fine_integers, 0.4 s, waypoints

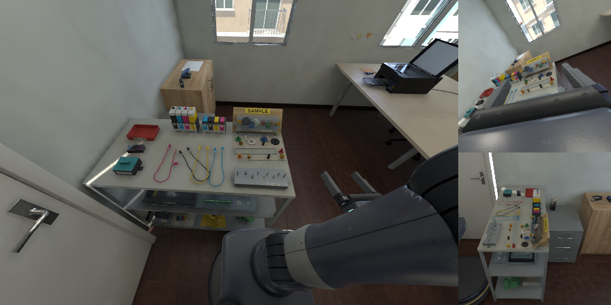R 269 -198 288, 99 14 -7, 13 -97 -20, 110. Base. Head 0 50. Camera 17 155 703, 64 0 -77, 0 -100 0
26851,-19849,28758,-21387,653,-19646,11000,0,0,0,-2,8711

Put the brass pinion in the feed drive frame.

26841,-19867,28757,-21375,664,-19639,11000,765,3447,-473,4,8712
